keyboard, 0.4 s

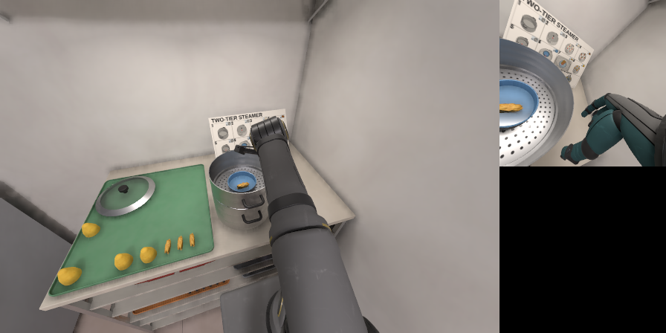R 78 356 393, 0 100 1, 47 -1 88, 38, tips 13 5 105, 13 74 105, 6 37 62. Base. Camera 618, 0 65 76, 100 0 0

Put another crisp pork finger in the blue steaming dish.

> a88 f2 s30 q14
